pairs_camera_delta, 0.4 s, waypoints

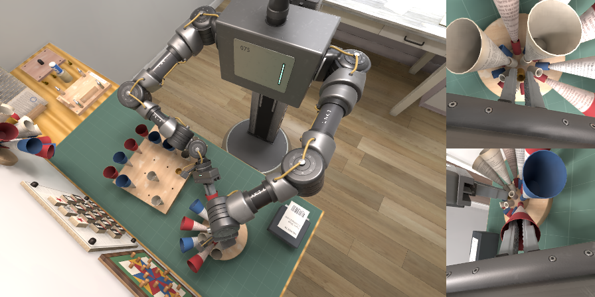R -41 199 825, 27 96 11, -70 12 70, 9. L -2 319 783, -2 45 89, -41 -82 40, 14. Base. Camera 925, -7 -40 -91

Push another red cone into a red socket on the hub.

R: position x=-3 y=-5 z=+2 rotation rx=+0.4 ry=-0.2 rz=+0.0 grip=-9 | L: position x=-2 y=-4 z=+3 rotation rx=+0.5 ry=+0.2 rz=+0.3 grip=-5 | base forward=+0 left=+0 turn_left=+0.0
